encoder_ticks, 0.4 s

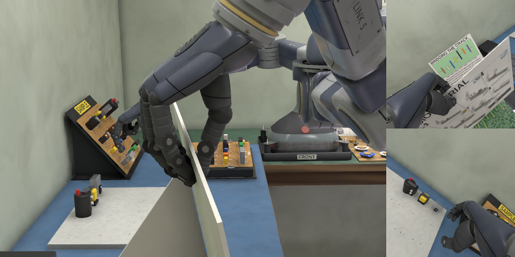R joints 40 93 -98 78 75 -48 32, 637 -177 134, 4 1 -100, 97 25 4, 44, tips 15 17 124, 24 77 126, 7 76 125, -10 40 66, -21 39 59. L joints 104 102 -39 34 85 -110 -46, 170 716 376, -3 -10 -99, -97 -24 5, 0, tips 16 -40 123, 21 -53 125, 4 -50 124, -12 -48 122, -28 -50 109. Torso joints 534. Base. Camera 7 1209 531, 30 -93 -22, -95 -30 -3
2506,3110,935,2936,2903,1506,2409,44,15,17,124,24,77,126,7,76,125,-10,40,66,-21,39,59,3229,3206,1602,2431,3011,796,1528,0,16,-40,123,21,-53,125,4,-50,124,-12,-48,122,-28,-50,109,534,0,0,2048

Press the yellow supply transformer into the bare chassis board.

2298,3065,924,2757,2856,1513,2459,44,15,18,124,24,77,126,7,76,125,-10,40,66,-21,39,59,3230,3208,1603,2432,3013,794,1529,0,17,-74,104,19,-31,114,5,-41,118,-11,-45,120,-28,-50,109,534,0,0,2048
